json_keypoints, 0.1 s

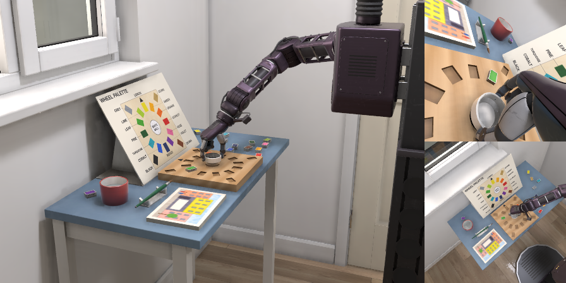R 504 -56 52, 0 0 -100, 69 72 0, 34, tips 13 8 104, 13 70 105, 5 38 53, -9 35 47, -18 35 43. Base. Camera -98 1393 623, 36 -88 -31, -92 -38 -1
{"arm": {"points": [504.6, -56.5, 172.4, 485.8, -75.3, 52.3, 522.9, -36.7, 52.4], "thumb": [13.0, 7.8, 104.4], "index": [13.4, 69.8, 105.2], "middle": [5.0, 38.0, 53.0], "ring": [-8.7, 35.2, 47.3], "little": [-18.1, 34.6, 42.8]}, "base": [0.0, 0.0, 0.000]}

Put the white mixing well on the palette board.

{"arm": {"points": [504.1, -56.7, 166.8, 490.5, -70.2, 46.8, 517.1, -42.4, 46.9], "thumb": [13.7, 26.8, 102.0], "index": [14.3, 51.7, 102.9], "middle": [5.0, 38.0, 52.9], "ring": [-8.4, 35.0, 47.6], "little": [-17.6, 34.2, 43.1]}, "base": [0.0, 0.1, 0.000]}
